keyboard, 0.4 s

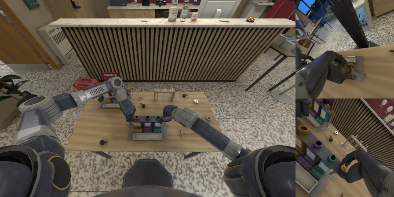R 123 581 297, -1 100 0, -21 0 98, 16, tips 14 30 124, 25 60 125, 6 61 125, -10 42 56, -22 41 51. L -127 582 297, 0 100 1, -57 0 82, 15, tips 16 -32 124, 24 -61 125, 6 -62 125, -10 -43 56, -22 -42 51. Base. Head 0 52. Camera 725, 0 79 61, 100 0 0

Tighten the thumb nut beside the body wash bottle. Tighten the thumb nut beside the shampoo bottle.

R> d1 e26 x15 ring 0 2 -1 L> e26 x15
